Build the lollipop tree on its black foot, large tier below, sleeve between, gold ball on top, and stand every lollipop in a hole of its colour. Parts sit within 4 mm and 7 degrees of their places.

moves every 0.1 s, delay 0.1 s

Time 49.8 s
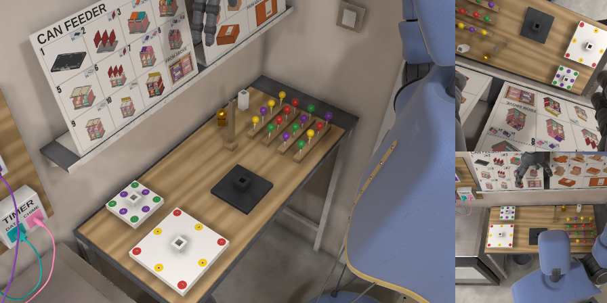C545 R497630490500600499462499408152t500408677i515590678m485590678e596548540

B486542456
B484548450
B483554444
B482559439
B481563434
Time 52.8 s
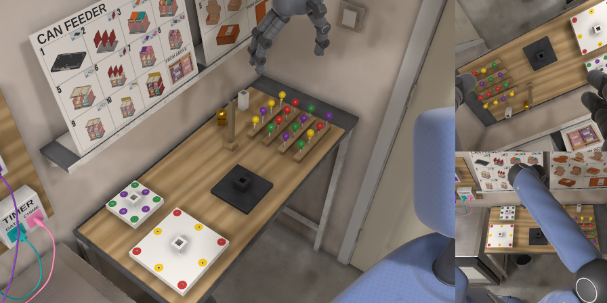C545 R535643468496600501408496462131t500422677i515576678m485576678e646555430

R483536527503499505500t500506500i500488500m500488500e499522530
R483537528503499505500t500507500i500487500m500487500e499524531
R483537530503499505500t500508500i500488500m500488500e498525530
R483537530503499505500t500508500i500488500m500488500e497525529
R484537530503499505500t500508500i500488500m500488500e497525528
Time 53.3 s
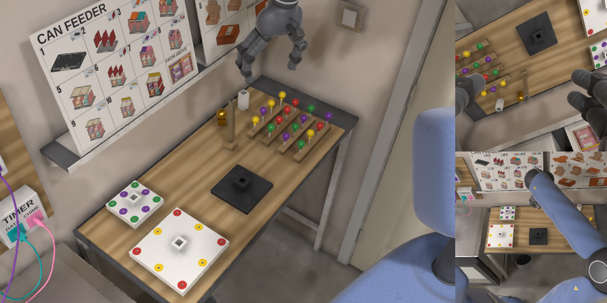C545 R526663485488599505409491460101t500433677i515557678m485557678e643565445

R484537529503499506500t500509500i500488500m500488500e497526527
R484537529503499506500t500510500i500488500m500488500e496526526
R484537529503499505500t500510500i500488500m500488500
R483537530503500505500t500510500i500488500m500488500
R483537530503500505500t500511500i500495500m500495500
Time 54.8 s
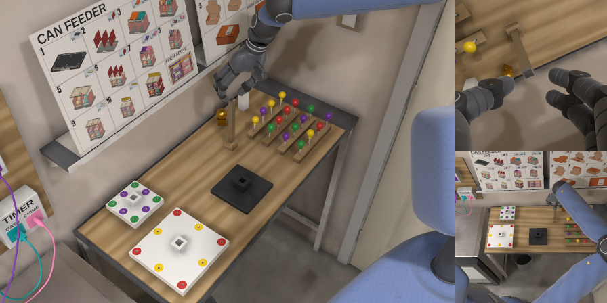C545 R507711523469594514413478456041t500467676i515531678m485531678e633599474

hold
hold
R499498498
hold
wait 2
R499506499t500504500i500496500m500496500e495503502
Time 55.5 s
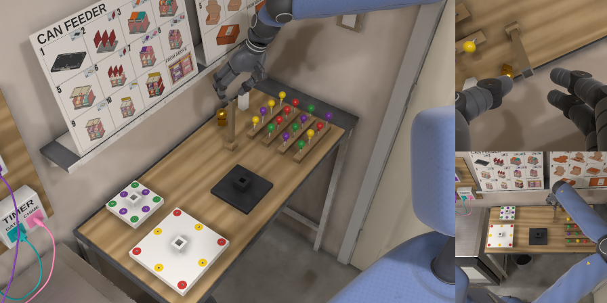C545 R507711523469594514413478456043t500466677i515532678m485532678e633599474

R499513500500500499500t500505500i500495500m500495500
R499518500t500505500i500495500m500495500
R499518499t500505500i500495500m500495500
R499516498501501500500t500502500i500499500m500499500
R499513498t500508498i500494499m500494499
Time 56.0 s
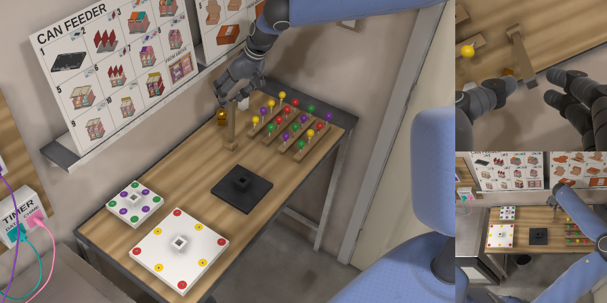C545 R506718524470594513413479456032t500472677i515527678m485527678e631601476

R499507498t500502500i500497500m500497500
Rt500508497i500493498m500493498
Rt500499500i500501500m500501500
Rt500498501i500501501m500501501
Ri500502501m500502501
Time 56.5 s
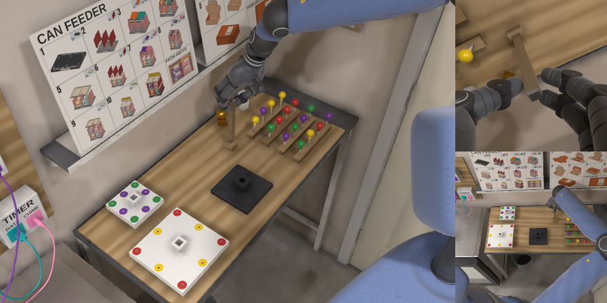C545 R506722524470594514413479456021t500478675i515522677m485522677e630604477

hold
Rt500504500i500495500m500495500
hold
Rt500505500i500495500m500495500
Rt500504500i500495500m500495500
Rt500504500i500495500m500495500
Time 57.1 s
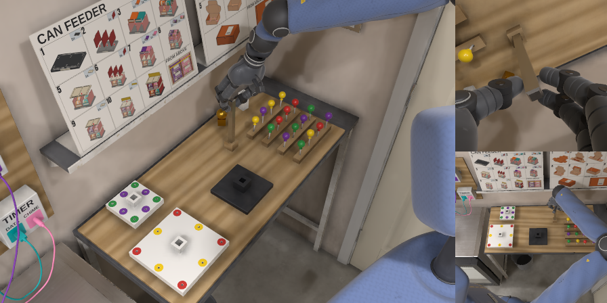C545 R506722524470594514413479456016t500480676i515519678m485519678e630604477

Rt500504500i500495500m500495500
Rt500499500i500499500m500495500
Rt500499500m500495500
Rm500495500
Rt500501500i500498500m500499500
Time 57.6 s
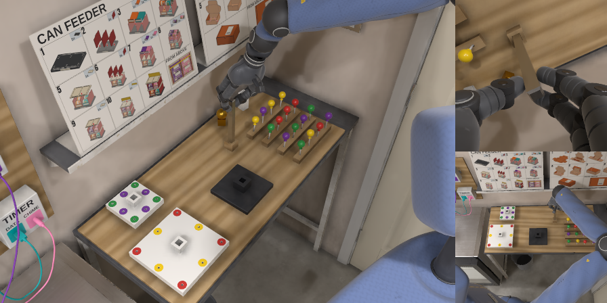C545 R506722524470594514413479456009t500482677i515516679m485511678e630603477

Rt500507498i500494498m500497498
Rt500513495i500490496m500493496
Rt500515493i500487494m500491495
Rt500513494m500493497
R500492498t500513494i500485494
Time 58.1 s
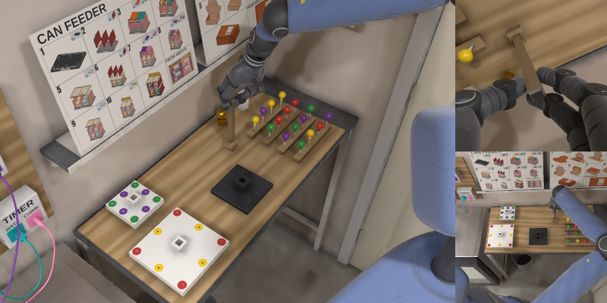C545 R506722524470594514413479456002t500485676i515515678m485504675e630604477

R500483498t500512495i500484494
R500474498e501489494
R500469497e500486492
R501473488e504488493
R503483474499500500500e510492495
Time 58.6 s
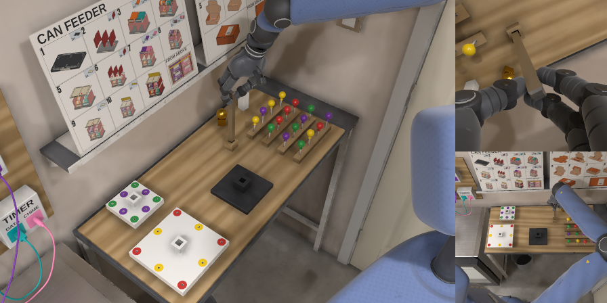C545 R507713523470594514413479456000t500486675i515515678m485502674e631599475

R506492460e515494496
R509494451499500501500e518495495
R509495446498500501500e519495495
R510495445498500501500e517495495
R509495446498499501500e516495495
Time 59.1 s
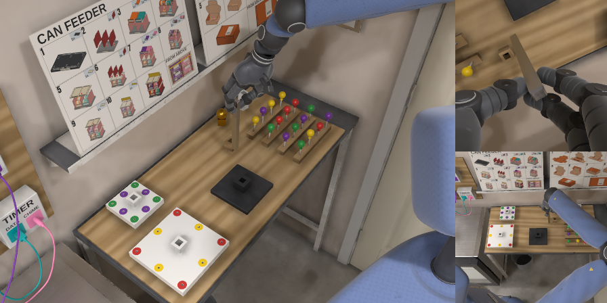C545 R510708503468594513413477457000t500486675i515515678m485501674e640594471

R508496446498499501500e514496495
R507497454498500500500e511497496
R505496467498500500500e508499498
R503498480e505500500
R501499491
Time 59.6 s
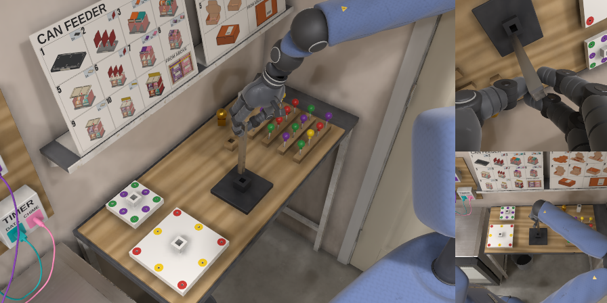C545 R514706478467594511413474457000t500486675i515515678m485501674e646590467

hold
hold
R499499498
R500501497500501500500
R501503497
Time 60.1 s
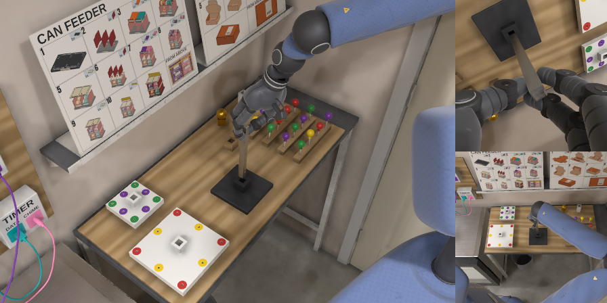C545 R514706477467594510413474457000t500486675i515515678m485501674e646590467

R501504497500502500500i500483493m500499500
R501505497
R500505497
R500504498501501500500
R500503498
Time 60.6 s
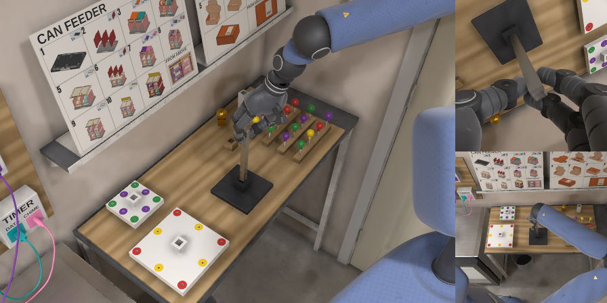C545 R515709476467594511412474459000t500486675i515515678m485502675e645591468

R500504498500501500500
R499504499
R500499499
R500499498
hold
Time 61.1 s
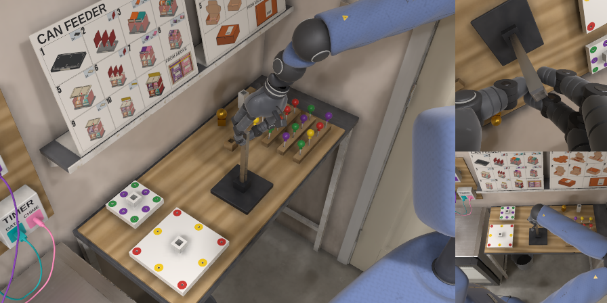C545 R515711476467594512412474460000t500486675i515515678m485502675e645592469

R499499498
hold
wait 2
R500496498
R500493498
hold
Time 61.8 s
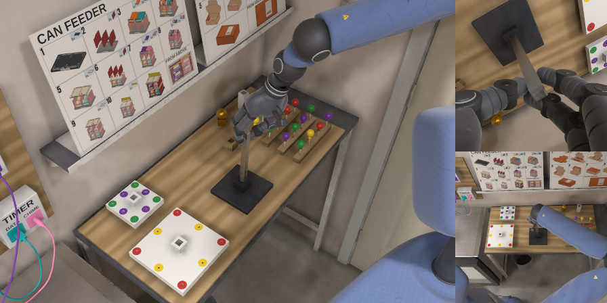C545 R516710475467594512412474460000t500486675i515515678m485502675e645592469

R499496498
hold
hold
R499499499
R498501500
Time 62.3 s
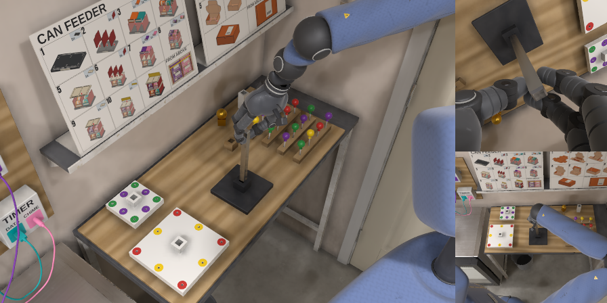C545 R515709475467594512412474460000t500486675i515515678m485502675e646591469

R498503500
R498504500
R499504499
R499504499t500511496i500482492
R499504499
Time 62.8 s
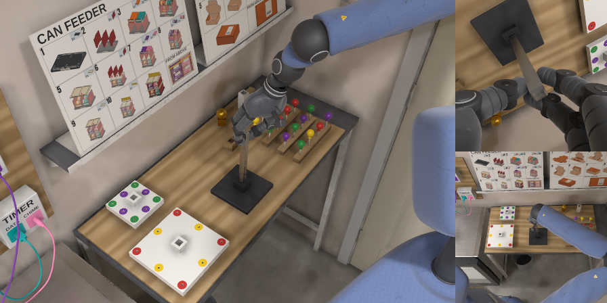C545 R515712476467594512412474460000t500486675i515515678m485502675e645593470

R499504500499500499500
R499504501498500499500
R499504501
R499504500
R499504499
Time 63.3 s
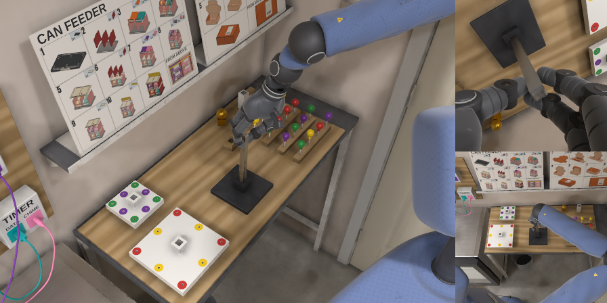C545 R515715477468594510412474461000t500486676i515515678m485502675e644595471

R499504498e499503502
R499505498499500500500e499503502
R500505499e500505503
R500504499
R500502498
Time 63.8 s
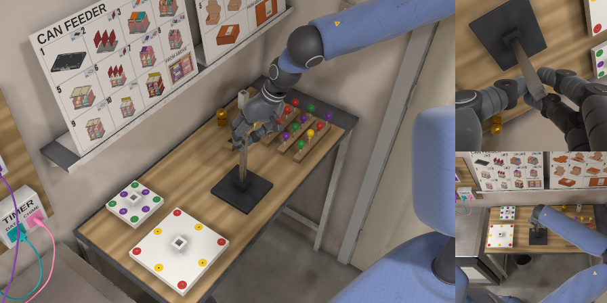C545 R515718477468594509412474461000t500486676i515515678m485502675e643596472

R499500498
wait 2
Rt500510496i500487495
Rt500499501i500493498m500510504
Rt500466508i500521505m500546510
Rt500427500i500562501m500583502
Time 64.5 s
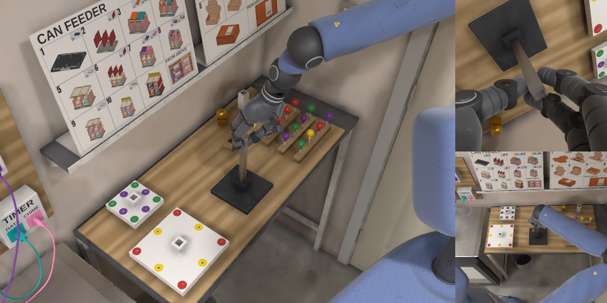C545 R515718477468594509412474461001t500486676i515516679m485503675e643596472

Rt500412485i500593487m500591488
Rt500434478i500577479m500566482
Rt500463480i500542481m500540480
Rt500483488i500518488
Ri500509493m500510492
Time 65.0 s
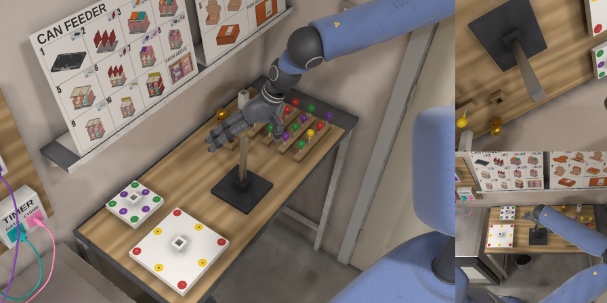C545 R514718477468594509412474461152t500389663i515610666m485608668e643596472

Rt500497497i500505496m500505496
Rt500499498
hold
hold
hold
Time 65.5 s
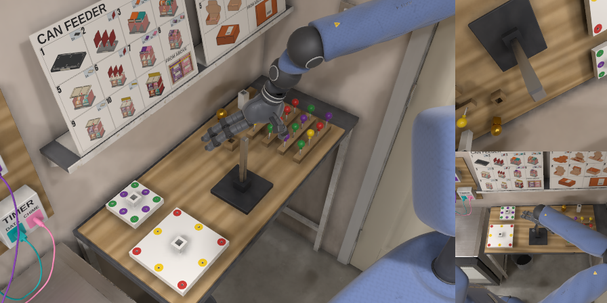C545 R515718477468594509412474461152t500381657i515618660m485618660e643596472

hold
hold
hold
hold
hold
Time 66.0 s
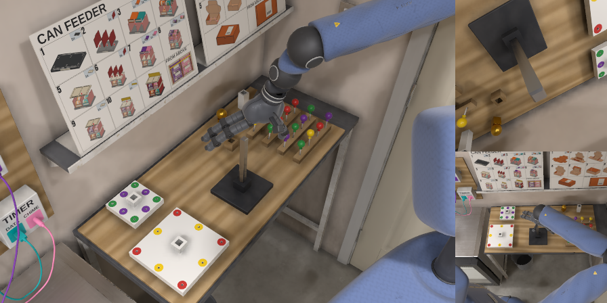C545 R515718477468594509412474461152t500381656i515618660m485618660e643596472

hold
hold
R494504489501498499500
R488509479502496498500
R480515467503493497500
R475519459503491496500e453497500
